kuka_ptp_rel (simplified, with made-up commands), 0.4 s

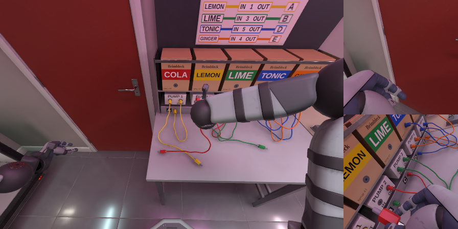R joints 139 12 49 117 67 23 124, 572 -117 283, 86 39 -33, 23 -87 -45, 5, tips 14 27 104, 13 52 105, 6 38 53, -8 36 46. L joints 128 112 72 139 70 30 -3, 402 411 189, 53 -37 -76, -57 -82 0, 16, tips 13 -19 104, 13 -60 105, 6 -36 63, -8 -34 55. Torso joints 813. Base. Head 0 45. Camera 134 3 649, 71 0 -71, 0 -100 0

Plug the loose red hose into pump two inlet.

R: PTP_REL {A1 -10.47, A2 -3.03, A3 -5.38, A4 -17.20, A5 -3.02, A6 -6.71, A7 -8.88}
R: GRIP(0.0)
R: SET_thumb({thumb_x 0.6, thumb_y -1.4, thumb_z 0.8})
R: SET_index({index_x 0.4, index_y 0.8, index_z 0.5})
L: PTP_REL {A1 0.01, A2 0.13, A3 0.11, A4 0.10, A5 0.08, A6 -0.05, A7 0.00}
